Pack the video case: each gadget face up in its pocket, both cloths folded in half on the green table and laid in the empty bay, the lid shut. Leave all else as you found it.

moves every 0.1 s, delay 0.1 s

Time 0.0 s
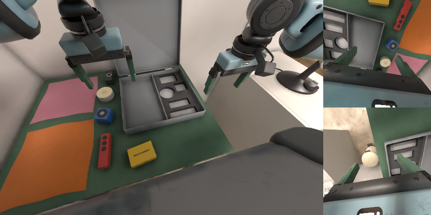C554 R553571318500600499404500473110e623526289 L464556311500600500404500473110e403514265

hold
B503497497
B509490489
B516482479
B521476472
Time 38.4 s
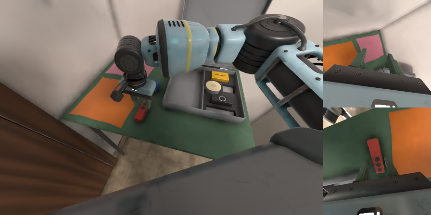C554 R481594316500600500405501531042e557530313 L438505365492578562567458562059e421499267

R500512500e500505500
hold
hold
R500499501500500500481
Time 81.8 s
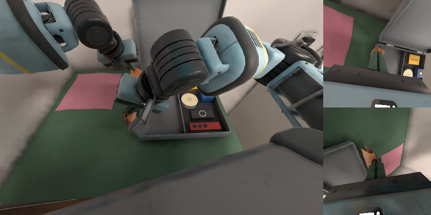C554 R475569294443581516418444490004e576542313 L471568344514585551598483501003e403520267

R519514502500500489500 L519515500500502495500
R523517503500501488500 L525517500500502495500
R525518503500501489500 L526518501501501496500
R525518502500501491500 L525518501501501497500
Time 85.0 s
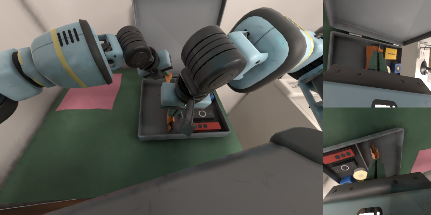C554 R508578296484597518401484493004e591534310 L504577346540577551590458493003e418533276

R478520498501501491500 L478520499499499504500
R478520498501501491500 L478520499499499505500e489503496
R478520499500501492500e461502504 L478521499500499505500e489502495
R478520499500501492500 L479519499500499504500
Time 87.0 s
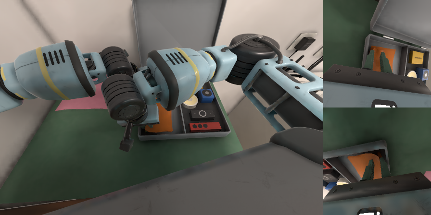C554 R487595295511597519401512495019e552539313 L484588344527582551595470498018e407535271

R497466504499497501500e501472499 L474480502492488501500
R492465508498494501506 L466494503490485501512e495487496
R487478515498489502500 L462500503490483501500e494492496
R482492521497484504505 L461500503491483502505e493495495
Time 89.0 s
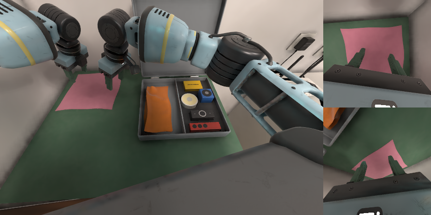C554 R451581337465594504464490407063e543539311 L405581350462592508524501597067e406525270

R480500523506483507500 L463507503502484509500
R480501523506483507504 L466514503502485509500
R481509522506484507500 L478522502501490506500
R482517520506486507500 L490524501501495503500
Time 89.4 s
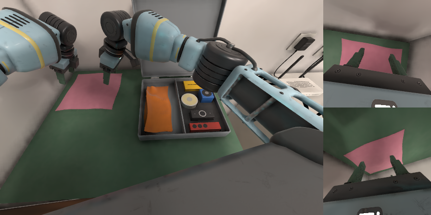C554 R442582347454589500490495401072e534541308 L390585351451587500500501600071e412531274

R489523514504491504500 L496516500
R495524506502496502500
R499515502 L500500500
R501505501501500500500
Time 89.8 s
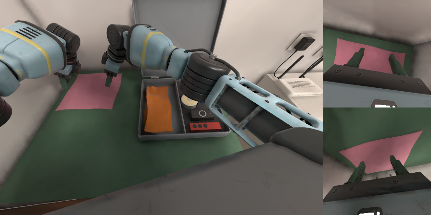C554 R438591352450586498502499400072e525545303 L388591351449586499498500600071e414535275

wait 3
R500500500
hold
hold
R500506498 L500506499
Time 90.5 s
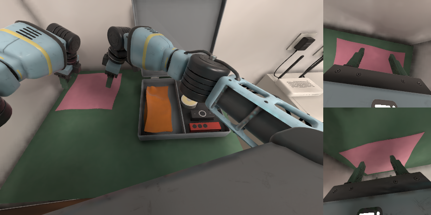C554 R439592352450586499502500400072e526546303 L388591351449586499498500600071e414535275

R501516497 L500516497499500500500
R502523496499499500500 L501523495
R503524495 L501524495499499500500
R502519496 L500519495
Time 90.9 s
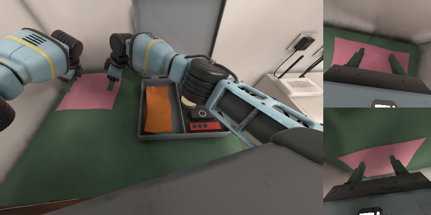C554 R439597351450586499502500400072e527549304 L388597350449586498498501600071e413538274

R500511498 L499511498
R498505499 L498507499
R498506500 L499506499
hold
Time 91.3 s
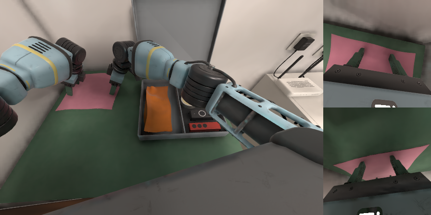C554 R439602350449586499502500400071e527552304 L388601349449586498497500600071e412540274

hold
hold
hold
R499505499499500500490 L499506499499500500490
R498505499499500500490 L499505499499501500490
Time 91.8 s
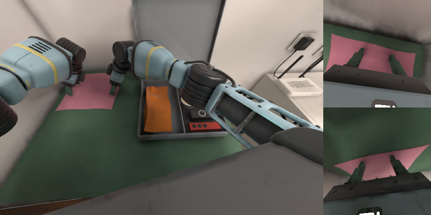C554 R439602350449586498503499400071e527552304 L388601349449586498497500600071e412540274

R499505500499500500490 L499505499499501500490
R499505500500500500490 L499505499499500500490
R499505500500500500490 L499505499499500500490
R500505500499500500490 L499505499499500500490
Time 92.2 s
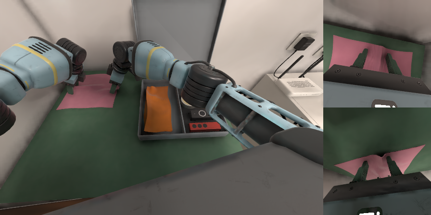C554 R439602350448586498503499400046e527552304 L388601349448585499498500600052e411540274

R500505501499500500490 L499506499499500500490
R500505501499500500490 L499506500499500500490
R500505500500500500490 L499506499499500501490
R500505500500500500490 L499506499499500501490
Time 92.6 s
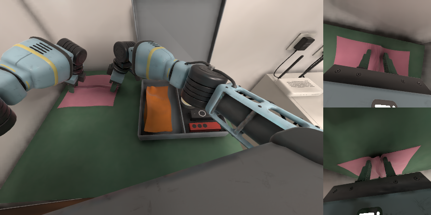C554 R439602350448585497503499400028e527552304 L388601349447585499498500600034e412540274

R500505500499500500490 L499506499499500500490
R500505501499500500490 L499506499499500500490
R500505501500500500491 L499506499499500500490
R500505500500500500492 L499506499499500500492
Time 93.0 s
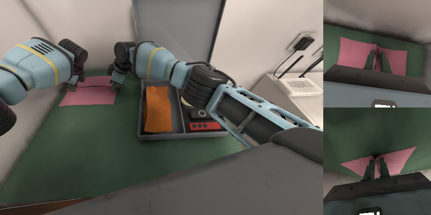C554 R439602350447585497503499400009e528553304 L388601349446584499498500600016e412540274

L499506499499500500492
R500505501499501500495
hold
R500505501500500500500 L499506499499499500495
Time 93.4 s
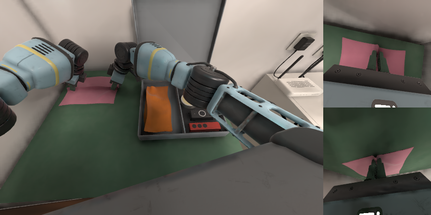C554 R439602350446584497502498400003e529554304 L388601349445584499498500600007e412540274

hold
hold
R505495503500500498500 L504495502500501498500
R510484505501500497500 L509485505500501497500
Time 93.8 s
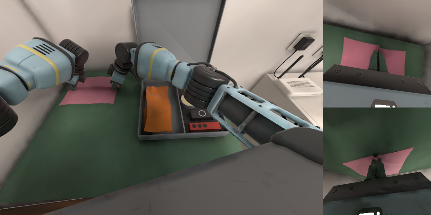C554 R439602350446584497503499400003e530554305 L388601349445584498497500600003e412540274

R514473507505501497500 L514473507501500497500
R518470508508501498500 L518469506502499498500
R520473511513501500500 L521472506503498499500
R521478512516501502500 L521478506503497500500
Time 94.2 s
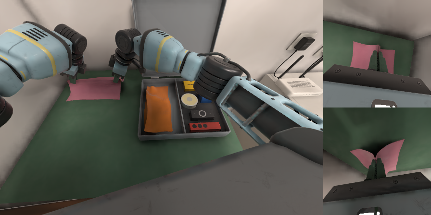C554 R446591353449586506502508400003e537550308 L395590351449586500497498600003e414535275

R521480512517501502500e538492510 L521480506504497500500
R520480511518501502500 L521480506504498500500
R520481511518502502500 L520481505504498500500
R520483510517502502500 L519483504503497500500
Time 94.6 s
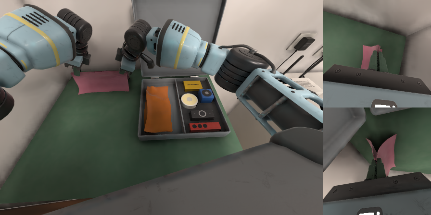C554 R455582358446579529499534406003e553546313 L404581354449586503493492599003e418531276

R519488504514501501500 L519488499502497500500
R516495496509500500500 L517495492501498500500e495492498
R511506486501498499500 L511505483499498500500e484494494
R506515478493497498500 L505515476497498500500e478498492
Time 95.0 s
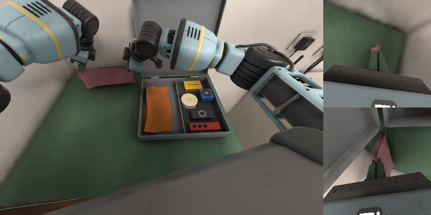C554 R462578358446572543498549413003e564546314 L412577352448586504490490599003e420527276

R504520474489497498500 L503520473496498499500
R503520474489497498500 L503520472496499499500
R504520473489497498500 L503520472495499499500
R504519473489497498500e505507499 L503520473495498499500
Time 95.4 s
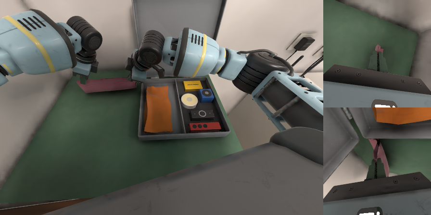C554 R464586347446579529503536407003e568549313 L414585340449586498488495599003e410528272

R504520474489497498500e504507499 L504519473495498499500
R504520474489497498500e503507499 L503519473496499500500
R503519473489497498500 L503519473496499500500
R503518474489497498500 L503519473495499499500
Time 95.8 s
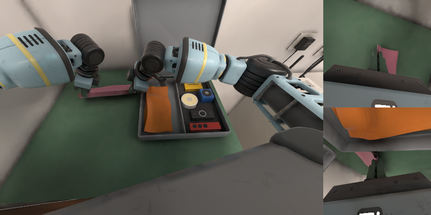C554 R466594335447584513508520402003e569552312 L415593329450586492486501599003e403530269

R504517477490497498500 L503517476496498499500
R503514480491497498523 L503514480497499500523e493504496
R502509488 L502509488498499500500e497500498
hold
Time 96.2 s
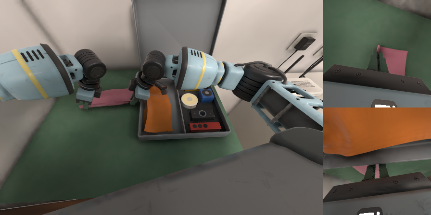C554 R467601326449586499512506401019e570556312 L417600319450586487485506599012e398533267

R500500500
R500500499 L500500499
R501498492 L501498492
R502496485 L502495485
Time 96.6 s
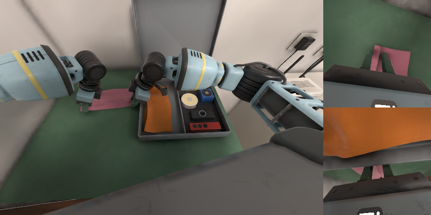C554 R467601325449586499512506401026e570557311 L417600318451586486484506599026e398533266

R502492485499500495503 L502492485501501501500
R501489490499500490506 L502490490502501502506e496487496
R499488496499500487500 L500488496502501503500e501483499
R500488499498500485508 L500488499503501504506e503483500
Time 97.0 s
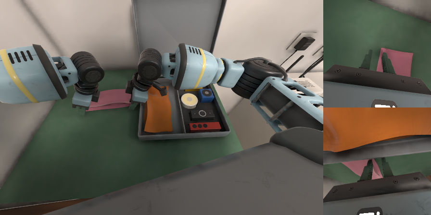C554 R468597320458591498513504401026e568554312 L418596313449585489485504599032e395530264

R500490500498500487500 L500490500503501503500e502489500
R499491500499499491500 L500492500502501502500e501494500
R500496499500499495500 L500496499
L500498500
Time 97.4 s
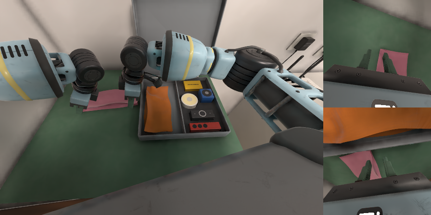C554 R468593320473596496514500401034e559546313 L418592313445583493487500599034e396525264

hold
hold
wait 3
R499506503501501500496 L500505503501500501496
R499515508502501500500 L499514507503501501500
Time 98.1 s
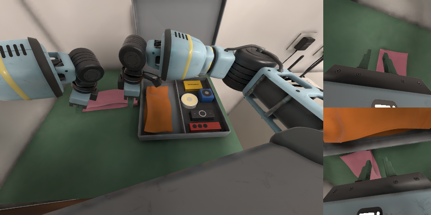C554 R468593320474597497514500401034e558546313 L418592313445583493487500599034e396525264

R499521512503500501495 L499519510504501500496
R498522513504500501500 L499520510504501500500
R499518509503501500500 L499516508503501501500
R499510504 L499510504
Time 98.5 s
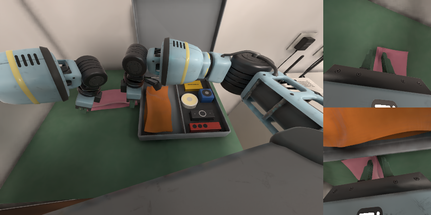C554 R467601324473596501513504401026e558549313 L417599316444583497488495599026e397529265

R499506502501500500500 L498504501
hold
R500504501
L499504501
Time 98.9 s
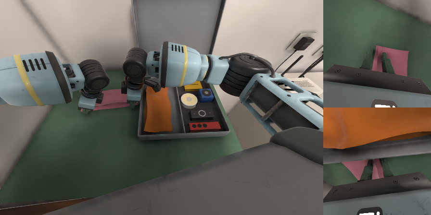C554 R467602325473596503513506401026e557550313 L417601318444583499488494599026e397530266

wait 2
R500504503500500500494 L498503502500500499493
R499504505500500500487 L498503504500500499487
R499503506 L498503505
R500504504499500499493 L499503504500500500494
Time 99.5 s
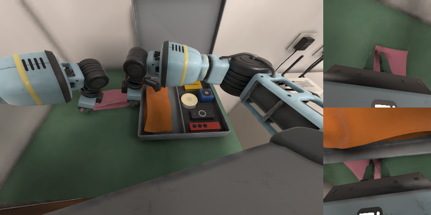C554 R467602326473596503513507401015e557550313 L417601318444583498488494599014e397530266

R499504505 L499503505
R499504506500500500494 L499504506500501500495
R500504507500500500494 L498504506500501500495
R500504507500501500495 L498504506
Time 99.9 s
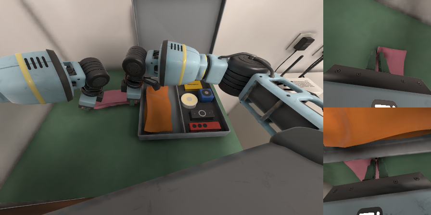C554 R466602327473596502513506401010e556550313 L417600320444583498488494599008e398530267

R500504505500501500495
R500504504500500499495
hold
hold
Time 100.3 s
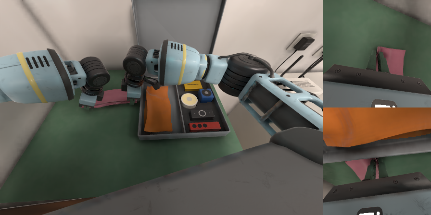C554 R466602328473596502513506401009e556550313 L417600321444583498489494599008e398531267

R501504503501501500500
hold
hold
R500493506 L498494506
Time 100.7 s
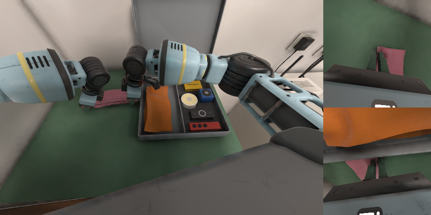C554 R466602328473596503513506401009e556550313 L417600321444583499489494599008e398531267

R499482510 L498483510501499499500
R499473512501500500500 L498474513
R500468510502501500500 L500469513501502500500
R504466508504505500500 L505467519502507500500
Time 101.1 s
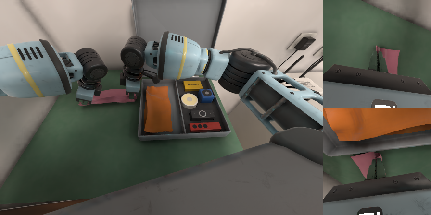C554 R466595331473596503513507401003e556547313 L416594323444583498488494599003e399528266

R509467506505511500500e508478502 L508467525503511500500e511481503
R512469505507515500500e510477502 L511469530504514500500
R514470504507516500500e510479501 L514470532504516500500
R514472503507517500500 L515471532504517500500
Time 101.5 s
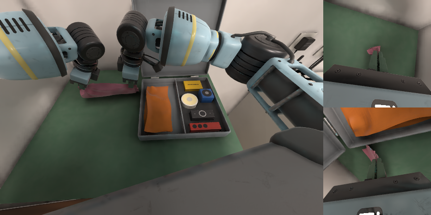C554 R469581334474596514499515401003e558538314 L419580334445583510502490599003e403520267

R512472502506518500500 L516472530504518500500
R509482493500517500500 L515482522502518500500
R506490485495516501500 L514490514501518499500
R504496480491516501500 L513496508500517499500
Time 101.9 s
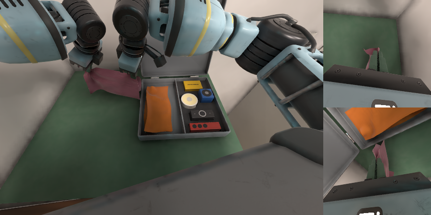C554 R474570334480594527473521406003e561531314 L426569346450582527528486595003e408516269

R503499477490515502500 L513499504500517499500
R502501477489515503500 L514500502500517499500
R501500478489515504500e502502500 L515500502499516500500e495498496
R500500478490515505500 L516500502499516500500e497496497
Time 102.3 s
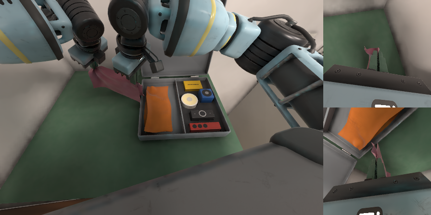C554 R476569325482597518452507413003e561532314 L432568348460583539551485584003e405516267

R500501478490515505500 L517500502499516499500
R499501479490515506500 L516501501499516499500
R498500480491515506500 L517501500499517499500
R497500480491515507500 L518500499499517500500
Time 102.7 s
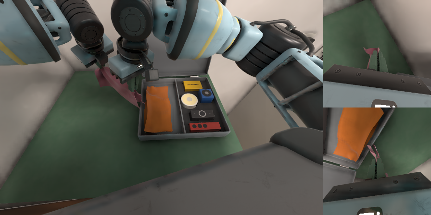C554 R476569315477597508433490426003e562534314 L439568349470584546570486570003e403515266

R497500481491515508500 L519500499499516500500
R497501482492515508500 L520501498499516500500
R496501482493515508500 L520500498499516500500
R495500483493515509500 L520500497499517500500
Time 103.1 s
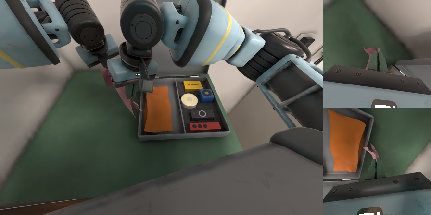C554 R474569307468595502420474445003e565538314 L447568349482584551585487551003e402516266

R495500484494515510500 L520500496499517500500
R495500485494515510500 L521500495499516500500e500500500
R495500485495515510500 L522500494499516500500e501498500
R495500486496515510500e505506499 L522500494499516500500
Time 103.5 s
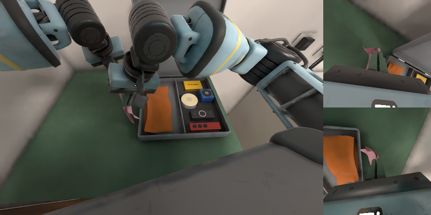C554 R472569300455589502415458468003e568543314 L456568347495585552595488528003e402517266

R495500487496514510500e505506499 L520500493499515500500
R495501490497511508500 L516500494499513500500
R496501494498508506500 L512500496499510500500
R498500497499505504500 L507500498
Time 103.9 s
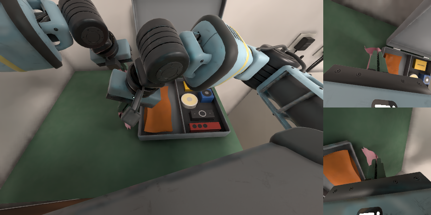C554 R470569294445583508417446487003e570546313 L465568344506586551599489507003e402517266

hold
hold
hold
hold
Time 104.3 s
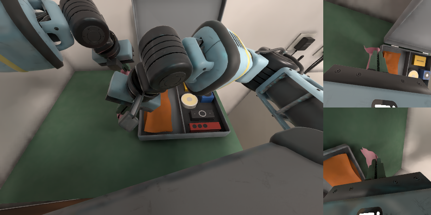C554 R470569294442581510419443492003e570547313 L466568344508586550599489502003e402517266

hold
hold
hold
hold
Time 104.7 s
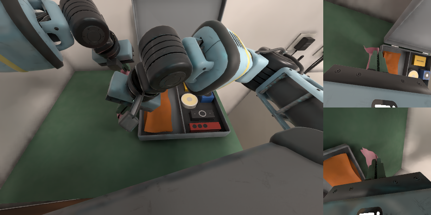C554 R470569294442581510419443492003e570547313 L466568344508586550599489503003e402518266

hold
hold
hold
hold
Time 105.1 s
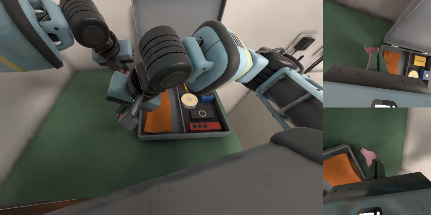C554 R470569294442581510418443491003e570547313 L466568344508586550599489503003e402518266

hold
hold
R502501500 L502501500
R511505500500500499500 L511505501500501497500
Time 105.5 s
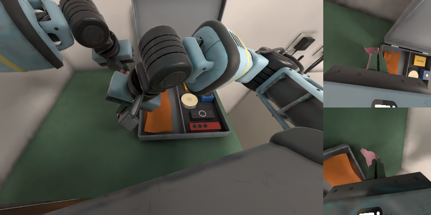C554 R470569294442581510418443491003e570547313 L466568344508586550599489503003e402518266

R521510501500500498500 L521510501501502494500
R528514502500500496500 L528514502501502494500
R530516502500501495500 L530516502500501495500
R528517501500501493500 L529516501
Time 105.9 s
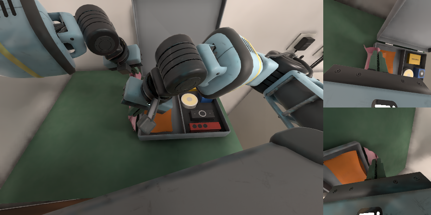C554 R479574294446583510416446491003e577549312 L476572344516585550598481500003e405521269

R526517501500500491500 L526517501500500500500e519506510
R525517501500500491500 L525517501e522504510
R525517502500501491500 L525517502500500502500
R525517502500501491500e513497497 L525517502
